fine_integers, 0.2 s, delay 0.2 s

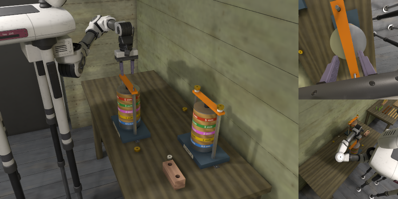R 489 -141 1110, 0 0 -100, -98 18 0, 44. Base. Camera -90 -1314 1673, 45 75 -49, 85 -52 0
48861,-14058,110973,-20154,24083,-83,4364,0,0,0

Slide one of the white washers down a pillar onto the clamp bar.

48931,-13895,110955,-20167,24098,-100,4364,2215,4932,-6
